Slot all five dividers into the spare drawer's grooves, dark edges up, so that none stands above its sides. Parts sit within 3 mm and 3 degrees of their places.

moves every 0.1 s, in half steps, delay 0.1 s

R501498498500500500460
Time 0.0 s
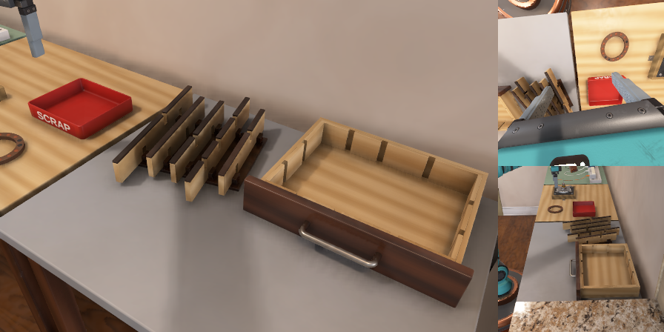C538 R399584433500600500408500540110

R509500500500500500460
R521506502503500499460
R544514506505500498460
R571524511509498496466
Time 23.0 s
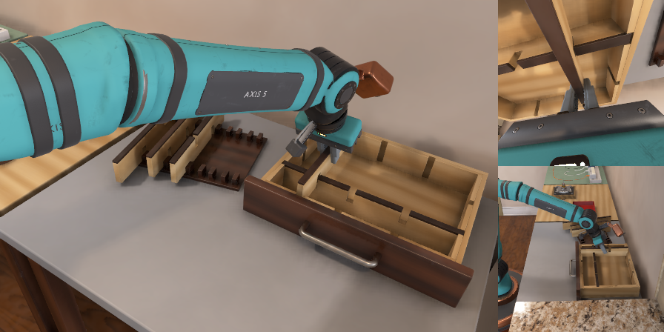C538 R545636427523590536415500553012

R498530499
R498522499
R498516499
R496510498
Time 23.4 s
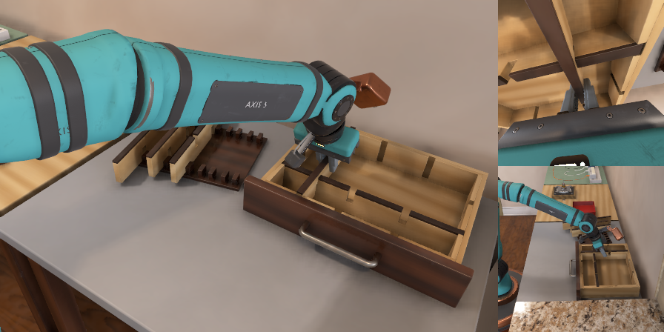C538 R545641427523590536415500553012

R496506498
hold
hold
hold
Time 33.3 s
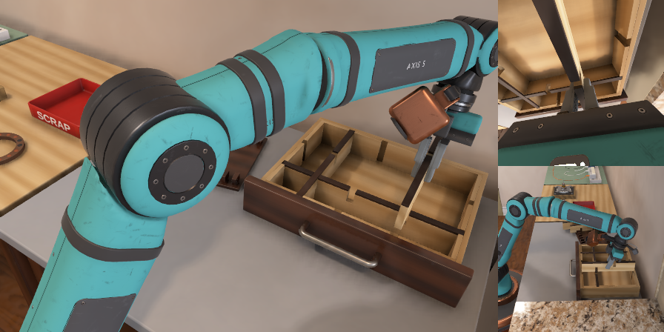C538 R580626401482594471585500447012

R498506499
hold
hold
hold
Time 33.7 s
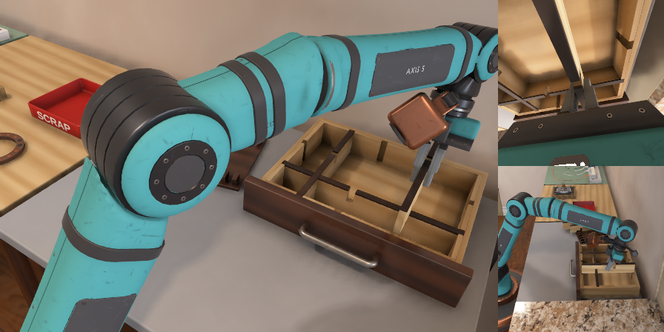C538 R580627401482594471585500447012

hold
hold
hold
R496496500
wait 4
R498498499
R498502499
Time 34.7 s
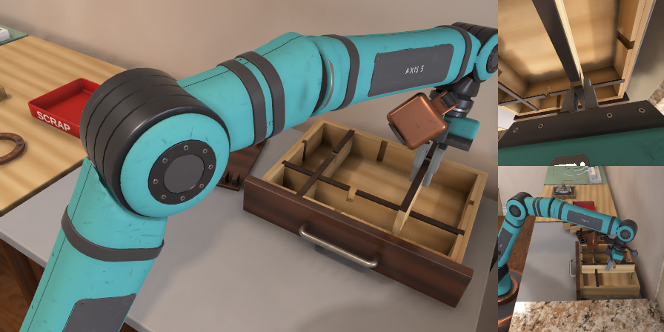C538 R580627401482594471585500447012

R498506499
R498508499
R498510499
R498512499
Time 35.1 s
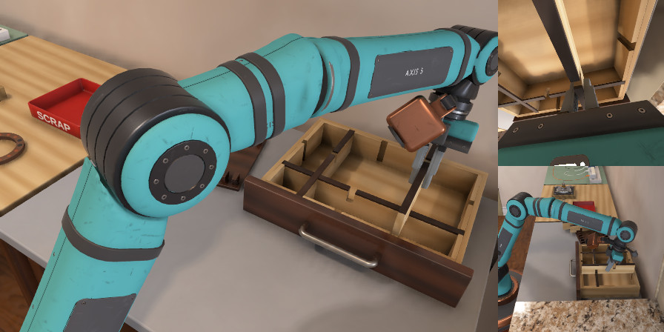C538 R580629401482594471585500447012

R498516499
R498520499
R496524498
R498530499
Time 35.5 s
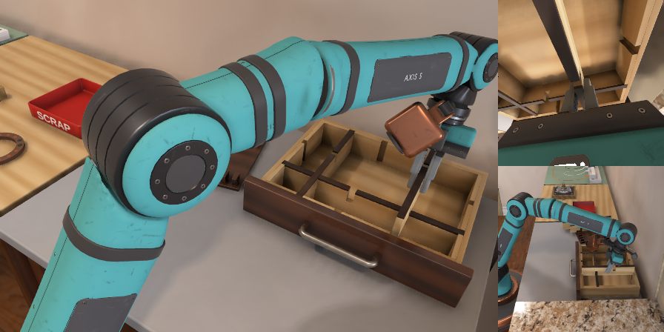C538 R580633401482594471585500447012

R498532499
R498534499
R498532499
R498530499
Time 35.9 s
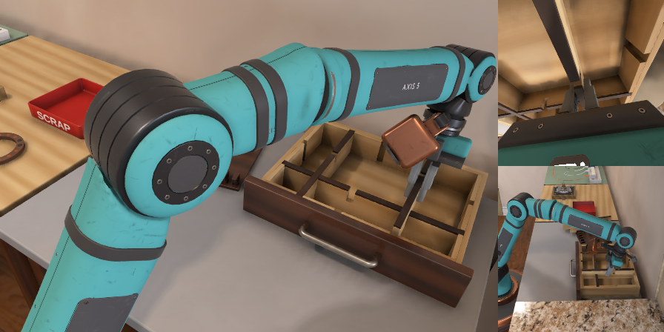C538 R580638401482594471585500447012

R498522499
R496518498
R496510498
hold
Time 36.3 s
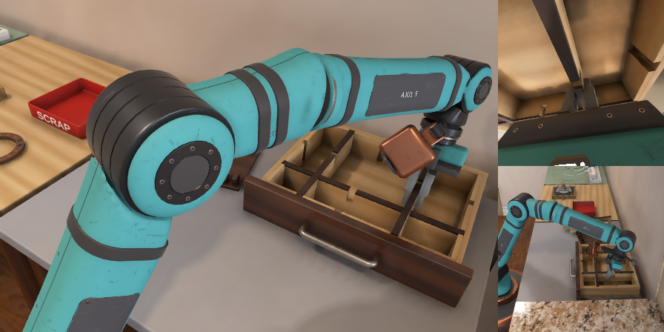C538 R580642401482594471585500447012

R498500499
hold
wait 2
R498498499500500500524
hold
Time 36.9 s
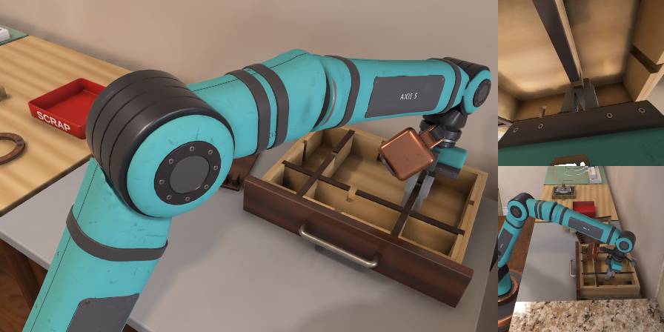C538 R580643401482594471585500447028

hold
hold
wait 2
R496480498
R496462498
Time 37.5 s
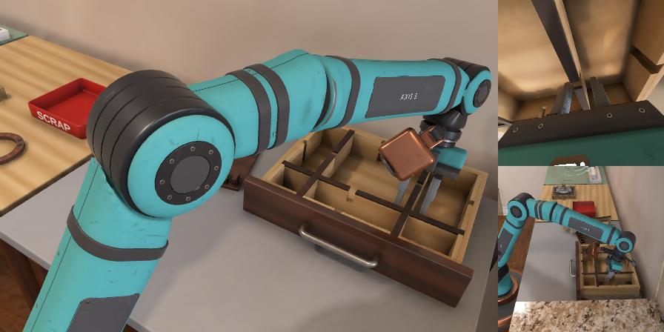C538 R580642401482594471585500447036

R496432498
R493410501500496500500
R473394509500480500500
R447390521500460500500
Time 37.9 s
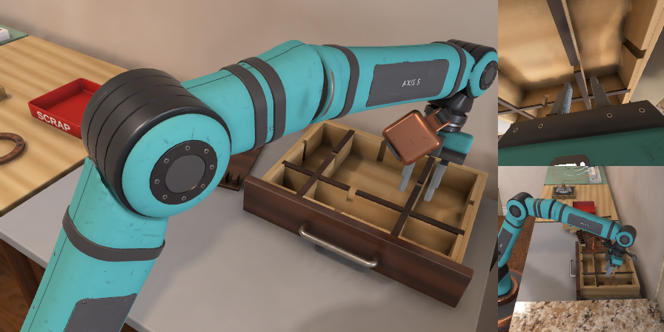C538 R579631401482594471586500449036

R417412532498436499500
R392440542497418501500
R378468549497406501500
R373484553497402501500
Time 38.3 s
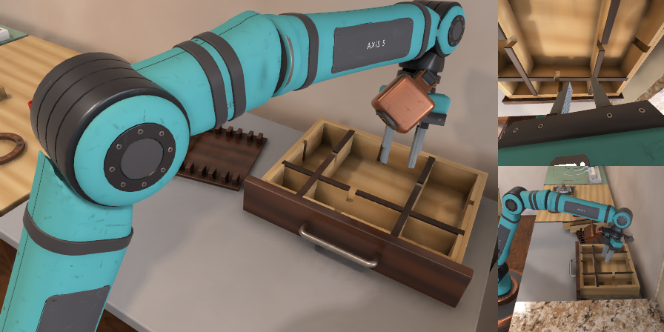C538 R565620408495594465599500486036

R370492556498400499500
R370496559498400499500
R369496558498398499500
R370496560498398499500
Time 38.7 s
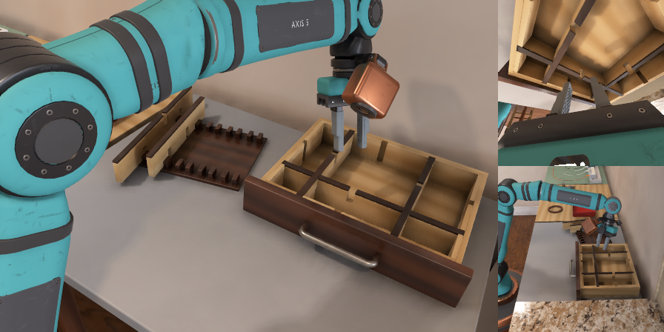C538 R545619417514593466592500540036

R370496560499398497500
R369496562499398497500
R366496563499400497500
R365498565499400497500
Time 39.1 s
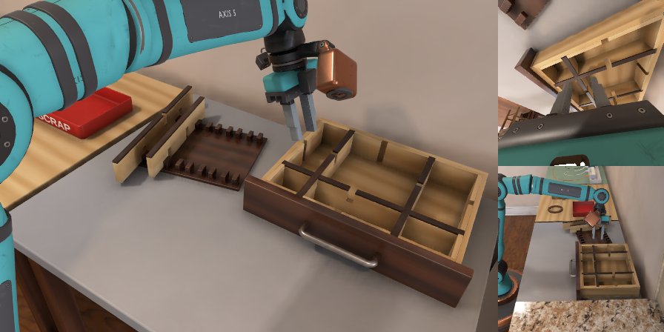C538 R525619427531592478557501582036

R365498565501398498500
R364498567501398498500
R362496566503398499500
R360496567504398497500
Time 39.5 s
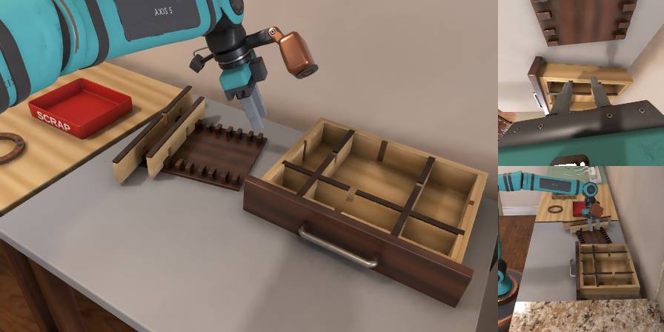C538 R504619437539592497505501600036

R360498567503400499500
R358498566504400497500
R358498566503398499500
R357498563503398499500
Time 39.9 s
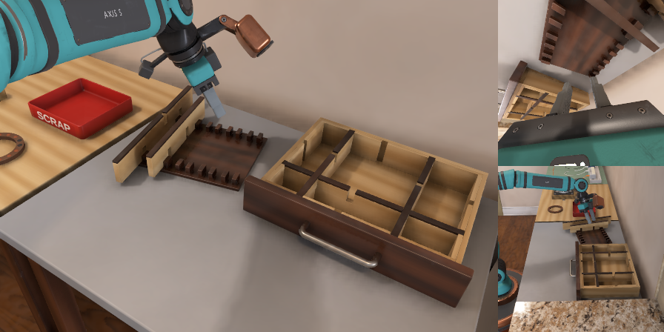C538 R479619449535591521445501584036

R359502564504400500500
R362510561504404500500
R380524552504418502500
R406536541504434502500
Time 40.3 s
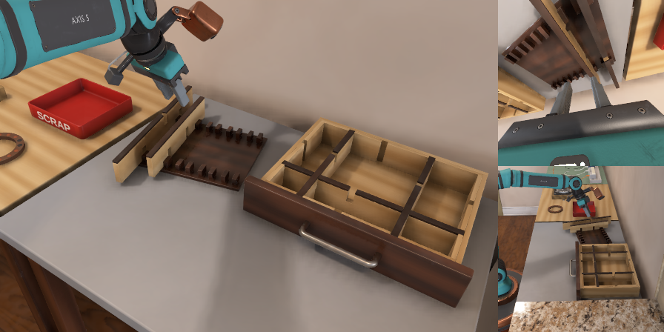C538 R460621458523591535414502551036

R438538525503456504500
R463536515503474504500
R484528505
R494520504
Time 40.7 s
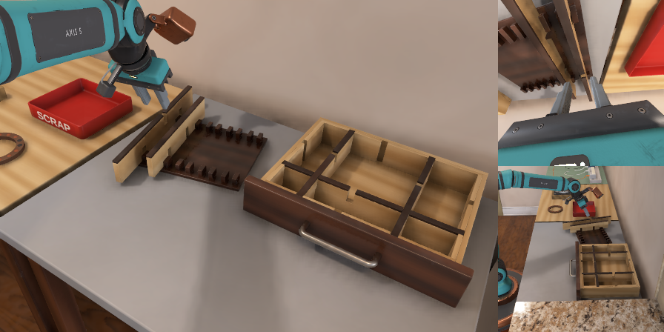C538 R452627461514591540406500533036

R498510499
hold
hold
hold
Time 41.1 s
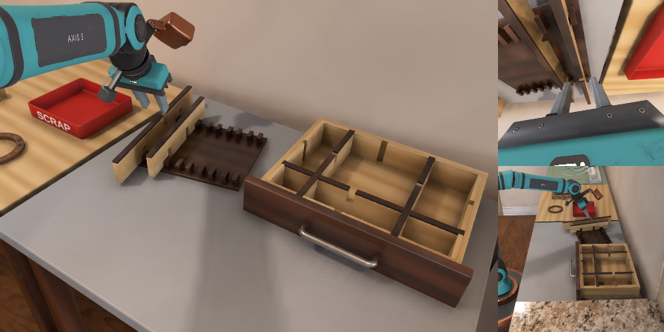C538 R452628462514591540406500533036

hold
hold
R501498498
R502498496
hold
hold
R501498498
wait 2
R501508498
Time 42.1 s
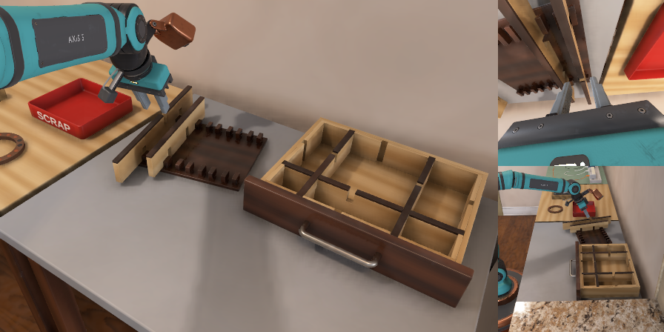C538 R452628461514591540406500533036

R501522498
R501542498
R500556500
R500558500
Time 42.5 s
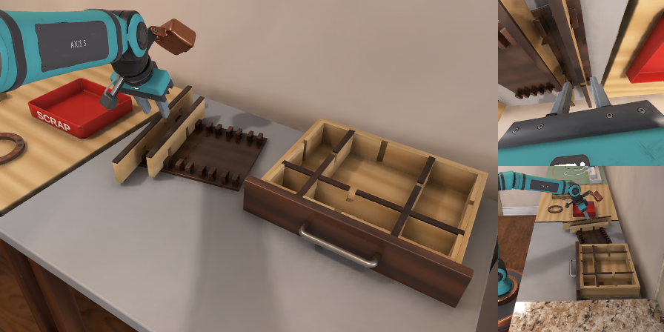C538 R452634462514591540406500533036

R499552497
R499540497
R499530497
R499520497
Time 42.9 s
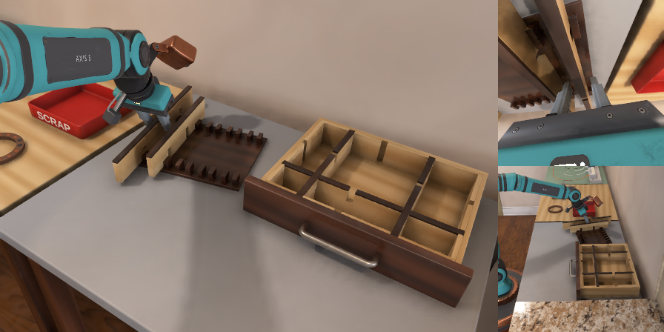C538 R452641462514591540406500533036

hold
hold
R501498498500500500464
hold
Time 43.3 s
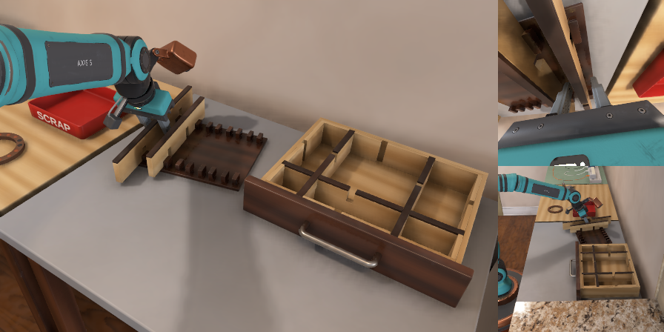C538 R452643461514591540406500533035

hold
hold
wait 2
R501484498
R501466498
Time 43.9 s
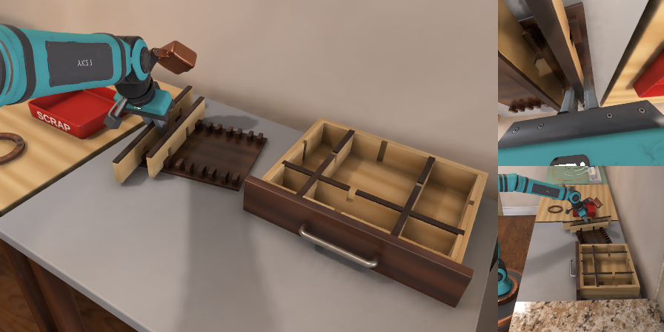C538 R452643462514591540406500533012

R499438497
R501414498
R507388495501496498500
R522374491501492498500
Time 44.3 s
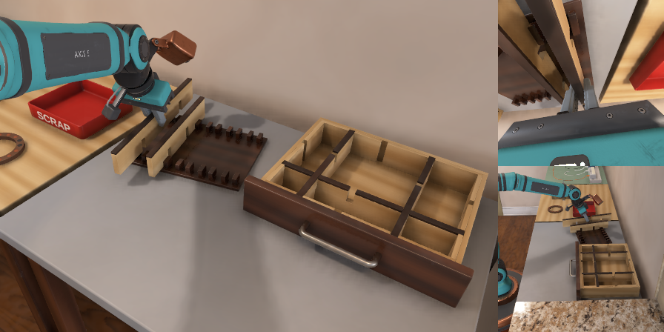C538 R452634462514591540406500533012

R554384480502482501500
R588408468502472501500
R616444459502462501500
R630468453500458500500
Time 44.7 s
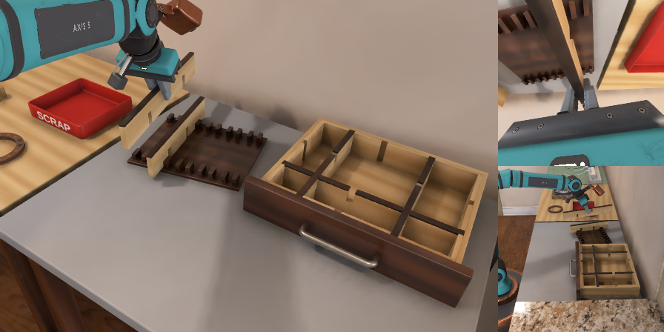C538 R461617459509591541403500523012

R638486450501454498500
R641492449501454498500
R641496449501454498500
R642496448500454500500
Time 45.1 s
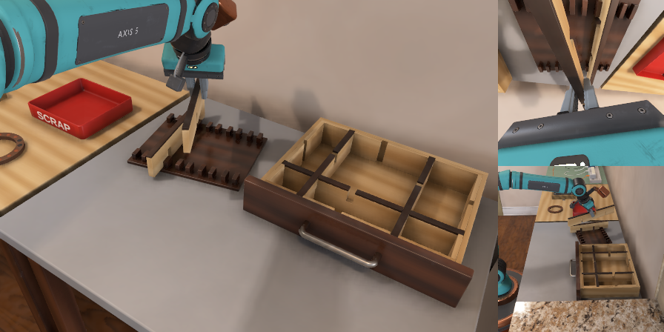C538 R483615451499590543400500498012

R640496447500454500500
R640496447500452500500
R640498447500452500500
R640498447501454498500
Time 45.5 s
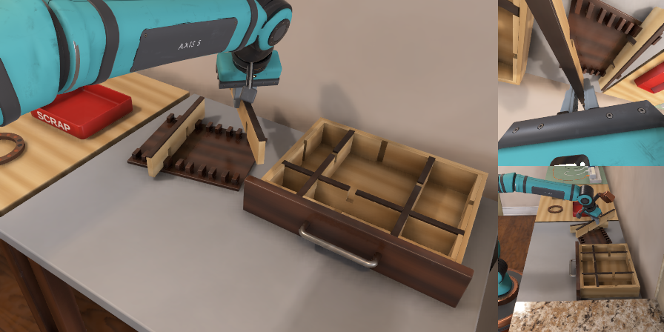C538 R505615443488590541404499473012

R640498447501454498500
R640498447500454500500
R640498447500454500500
R640498447500452500500
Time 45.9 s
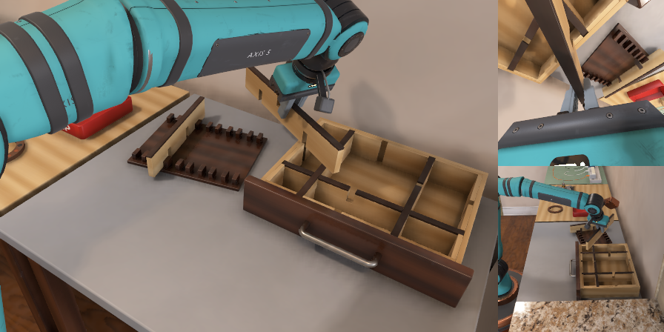C538 R527615435478590537414500449012

R640498447500452500500
R640498447498454499500
R638504448498454499500
R630512449498458499500
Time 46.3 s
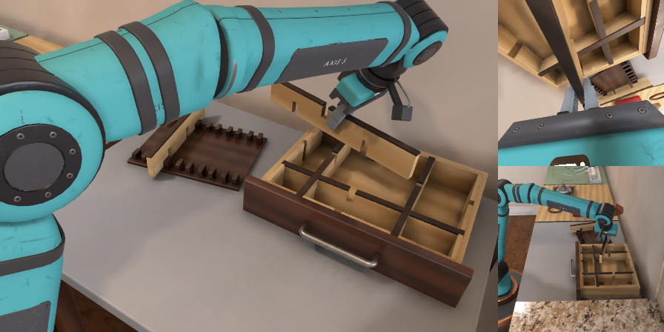C538 R550615427469590530430500429012

R608526458500464500500
R581538467500472500500
R548544479
R523542489
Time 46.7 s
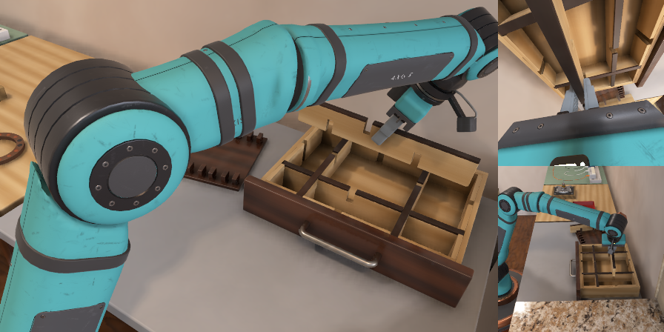C538 R566620420464590524445500417012

R509534496
R501528498
R498520499
R498514499
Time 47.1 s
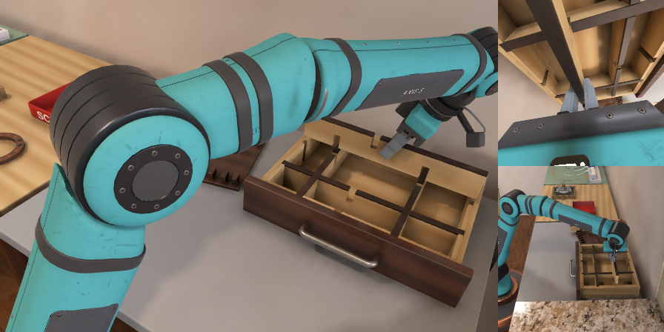C538 R569625419464590523447500415012

hold
hold
hold
hold
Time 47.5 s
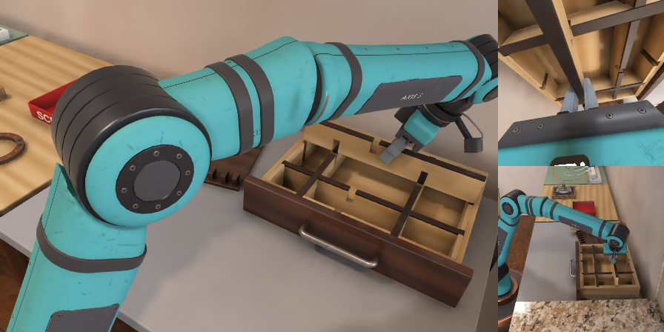C538 R569627419464590523446500416012

hold
hold
R496496500
R494494499
hold
R496494500
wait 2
